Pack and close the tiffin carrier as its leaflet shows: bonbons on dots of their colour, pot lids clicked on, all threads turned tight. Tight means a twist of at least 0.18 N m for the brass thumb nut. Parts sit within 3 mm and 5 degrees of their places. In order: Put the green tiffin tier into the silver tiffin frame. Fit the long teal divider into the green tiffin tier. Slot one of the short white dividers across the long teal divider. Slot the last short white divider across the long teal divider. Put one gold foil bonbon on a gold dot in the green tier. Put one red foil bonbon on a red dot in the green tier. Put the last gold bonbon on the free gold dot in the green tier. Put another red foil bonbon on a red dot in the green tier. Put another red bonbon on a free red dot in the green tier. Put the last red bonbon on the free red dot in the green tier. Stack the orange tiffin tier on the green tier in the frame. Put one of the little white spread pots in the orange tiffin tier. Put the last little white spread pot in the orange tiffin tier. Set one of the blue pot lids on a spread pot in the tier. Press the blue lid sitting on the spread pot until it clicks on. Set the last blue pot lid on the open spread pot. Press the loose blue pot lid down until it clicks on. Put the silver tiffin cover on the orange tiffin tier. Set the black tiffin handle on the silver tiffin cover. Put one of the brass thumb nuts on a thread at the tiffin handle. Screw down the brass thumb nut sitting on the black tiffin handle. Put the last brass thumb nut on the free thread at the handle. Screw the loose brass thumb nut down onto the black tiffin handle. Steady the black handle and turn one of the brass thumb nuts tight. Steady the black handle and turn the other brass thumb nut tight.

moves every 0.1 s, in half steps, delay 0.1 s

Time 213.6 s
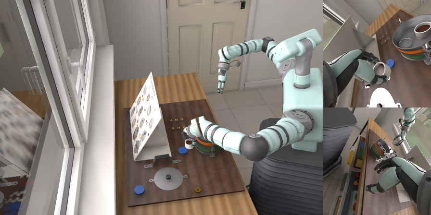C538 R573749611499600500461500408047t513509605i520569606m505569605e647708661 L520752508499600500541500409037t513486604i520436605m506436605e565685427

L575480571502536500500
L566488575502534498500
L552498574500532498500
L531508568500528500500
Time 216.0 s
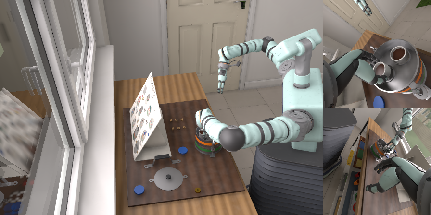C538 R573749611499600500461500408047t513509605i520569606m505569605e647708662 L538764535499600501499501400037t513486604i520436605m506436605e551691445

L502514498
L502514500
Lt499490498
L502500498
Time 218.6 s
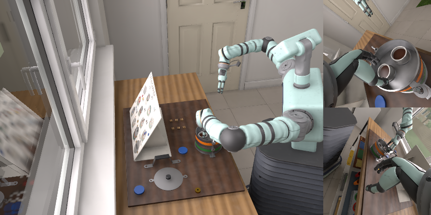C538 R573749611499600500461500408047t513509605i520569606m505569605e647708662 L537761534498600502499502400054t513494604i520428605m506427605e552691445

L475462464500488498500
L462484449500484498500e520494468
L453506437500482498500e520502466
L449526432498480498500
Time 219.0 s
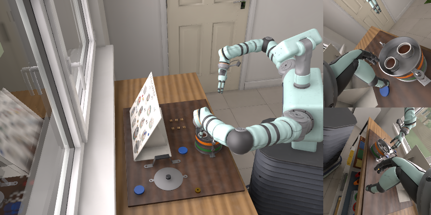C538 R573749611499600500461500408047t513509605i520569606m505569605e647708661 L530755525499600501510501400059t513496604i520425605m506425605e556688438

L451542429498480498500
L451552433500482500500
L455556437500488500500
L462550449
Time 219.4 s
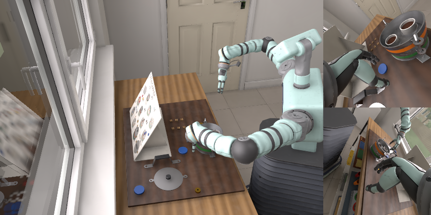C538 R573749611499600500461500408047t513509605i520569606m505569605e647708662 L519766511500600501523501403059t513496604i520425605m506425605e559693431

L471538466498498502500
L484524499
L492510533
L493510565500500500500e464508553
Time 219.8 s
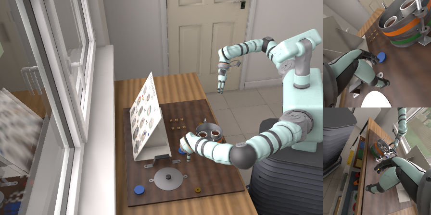C538 R573749611499600500461500408047t513509605i520569606m505569605e647708662 L513774507500600500525500403059t513496604i520425605m506425605e558698431

L490514581e457510569
L491512573e466508561
L496506554
L500500528
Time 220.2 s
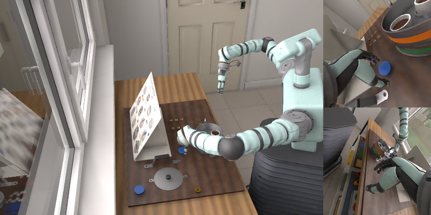C538 R573750611499600500461500408047t513509605i520569606m505569605e647708661 L511777522501600500525500403059t513496604i520425605m506425605e551700443

hold
hold
L502496498
L502498500
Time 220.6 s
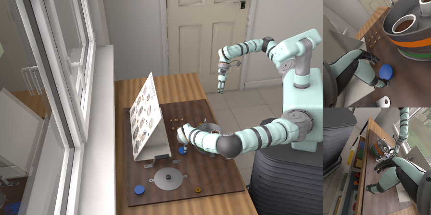C538 R573749611499600500461500408047t513509605i520569606m505569605e647708661 L511777525500600500525500403059t513496604i520425605m506425605e550700446

L502510500
L502522500
L502526500
L502522500
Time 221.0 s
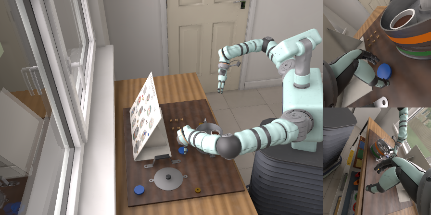C538 R573749611499600500461500408047t513509605i520569606m505569605e647708661 L511781525500600500525500403059t513496604i520425605m506425605e549702446

L504512500
hold
L502498498
Lt500495500i500502500m500503500
Lt500493500i500505500m500505500
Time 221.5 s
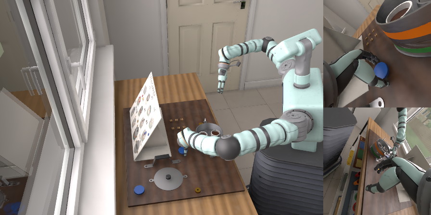C538 R573749611499600500461500408047t513509605i520569606m505569605e647708661 L511783525500600500525500403059t513496604i520425605m506425605e549704447

L502496500
Lt500495500i500505500m500505500
Lt500495500i500505500m500505500
Li500505500m500505500
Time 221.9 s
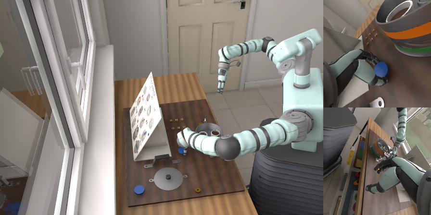C538 R573749611499600500461500408047t513509605i520569606m505569605e647708661 L511783525500600500525500403047t513490604i520430605m506430605e549704447

Lt500501500i500505500m500505500
Lt500497500i500501500m500501500
Lt500491499i499502499m500502499
Lt501489499
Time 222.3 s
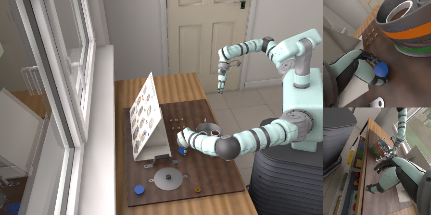C538 R573749611499600500461500408047t513509605i520569606m505569605e647708661 L511783525500600500525500403044t513490604i520434606m506434606e549704447

L502496498i499504500m500504499
L502486494
L505474486
L509474463
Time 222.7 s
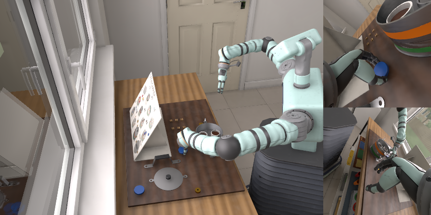C538 R573749611499600500461500408047t513509605i520569606m505569605e647708661 L511782524500600500525500403043t513488604i520432605m506433605e549704446

L511480437
L512482421e532490443
L512480423e534486447
L512482447
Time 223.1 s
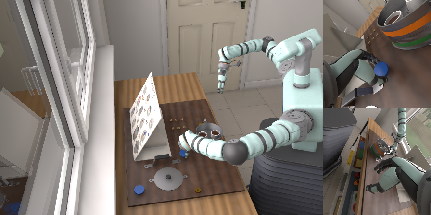C538 R573749611499600500461500408047t513509605i520569606m505569605e647708661 L513778513500600501525501403043t513488604i520432606m506433605e554701436

L514480477500504500500
L523464510498508500500
L533446538498512500500
L540434551500514500500
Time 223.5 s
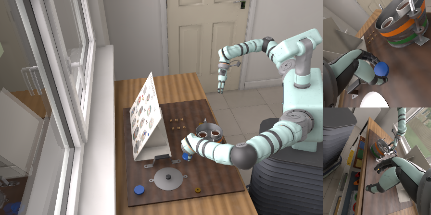C538 R573749611499600500461500408047t513509605i520569606m505569605e647708661 L516773507499600500522500402043t513488604i520432606m506433605e559698430

L544430557500514498500
L549432561500516498500
L551438562502516500500
Re498502500 L549454563502514500500e485476535
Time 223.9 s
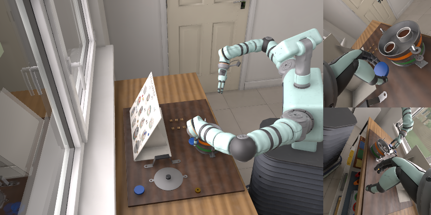C538 R573749611499600500461500408047t513509605i520569606m505569605e647708661 L527757521500600500509500400043t513488604i520432606m506433605e557690435

L547474561500514498500e481478542
L540500549500512498500e479496538
L533524538502508500500
L520538521502506500500
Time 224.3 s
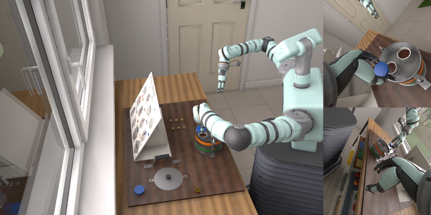C538 R573749611499600500461500408047t513509605i520569606m505569605e647708661 L535753532500600500501500400043t513488604i520432606m506433605e554687442

L509538507t499492499i500505499
L504524500
hold
hold
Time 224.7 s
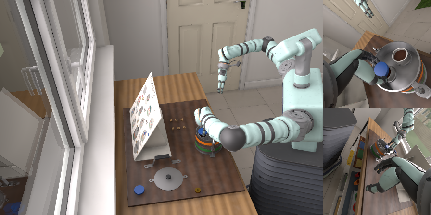C538 R573749611499600500461500408047t513509605i520569606m505569605e647708661 L537761535500600501498501400042t512488604i520433605m506433605e552691445

hold
L502504500
L502510498498500502500
L502512498t502492500
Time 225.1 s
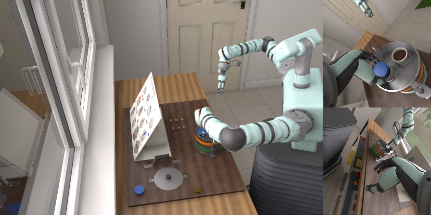C538 R573749611499600500461500408047t513509605i520569606m505569605e647708661 L538762535500600501498501400042t512488604i520433605m506433605e551691445

L502510500
L502506498
hold
hold
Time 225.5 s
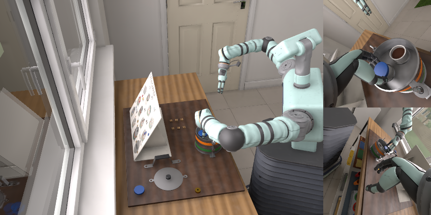C538 R573749611499600500461500408047t513509605i520569606m505569605e647708661 L537764535499600500498500400043t513488605i520433605m506433605e551692446

hold
Lt500495500i500502500m500502500
Lt500501500i500501500m500501500
Li500499500m500499500
Lt500502500i500498500m500498500
Lt500502500i500497500m500497500
Lt500503500i500497500m500497500
Lt500505500i500496500m500495500
hold
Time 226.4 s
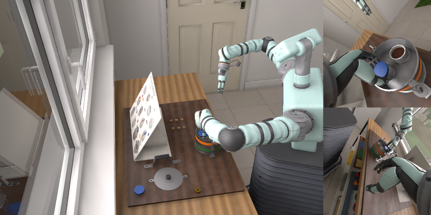C538 R573749611499600500461500408047t513509605i520569606m505569605e647708661 L537764534499600500498500400048t513491605i521430605m506430605e551692446

hold
hold
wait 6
L502494500
L502488500
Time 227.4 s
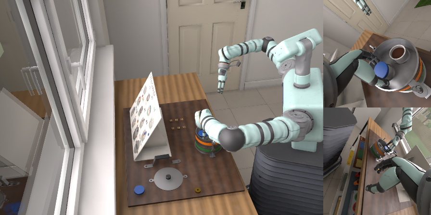C538 R573749611499600500461500408047t513509605i520569606m505569605e647708661 L537764534499600500498500400056t513495605i521427605m506427605e551692446

L502484500
L504484500
L504486500502500498500
hold
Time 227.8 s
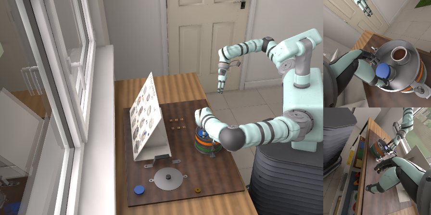C538 R573749611499600500461500408047t513509605i520569606m505569605e647708661 L538762535500600500498500400056t513495605i521427605m506427605e551691445

hold
hold
Lt500496500i499506500m500506500
Lt500490500i499512500m500511500
Lt500489500i500512500m500512500
